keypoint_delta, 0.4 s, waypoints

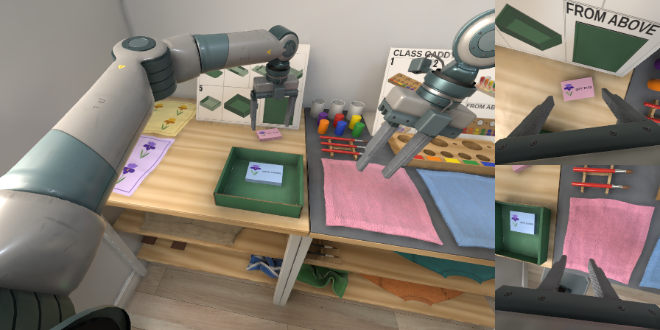R 284 319 341, -20 98 3, 96 20 -17, 50. L 80 390 643, -3 99 11, 98 1 21, 112. Base. Head 20 42. Camera 450, 0 67 74, 100 0 0

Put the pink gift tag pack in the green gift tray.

R500500500 L501505505500499503501499501 E500500
